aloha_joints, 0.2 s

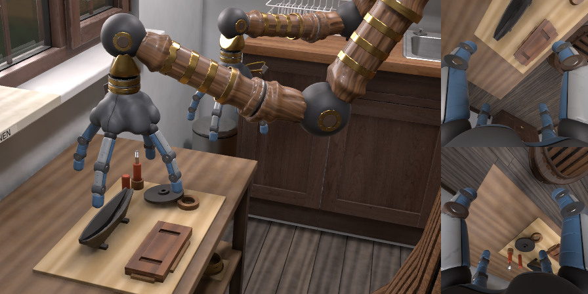R joints 38 36 -87 97 36 -97 -37, 582 -61 185, 0 1 -100, 0 100 1, 195, tips 0 -110 179, 109 0 179, 0 109 179, -109 0 179. L joints 15 21 10 95 -4 -115 64, 618 467 264, 0 1 -100, 0 -100 -1, 195, tips 0 110 179, 110 0 179, 0 -110 179, -110 0 179. Torso joints 571. Base. Camera 117 1383 821, 29 -86 -43, -94 -34 5
[0.269, 0.359, 0.175, 1.663, -0.068, -2.015, 1.109, 1.00, 0.000, 0.110, 0.179, 0.110, 0.000, 0.179, 0.000, -0.110, 0.179, -0.110, 0.000, 0.179, 0.671, 0.625, -1.514, 1.690, 0.628, -1.699, -0.646, 1.00, 0.000, -0.110, 0.179, 0.109, 0.000, 0.179, 0.000, 0.109, 0.179, -0.109, 0.000, 0.179, 0.571, 0.000, 0.000, 0.000]

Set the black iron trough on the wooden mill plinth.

[0.273, 0.367, 0.177, 1.643, -0.066, -2.007, 1.105, 1.00, 0.000, 0.110, 0.179, 0.110, 0.000, 0.179, 0.000, -0.110, 0.179, -0.110, 0.000, 0.179, 0.652, 0.629, -1.505, 1.675, 0.632, -1.697, -0.644, 1.00, 0.000, -0.110, 0.179, 0.109, 0.000, 0.179, 0.000, 0.109, 0.179, -0.109, 0.000, 0.179, 0.571, 0.023, 0.031, 0.022]
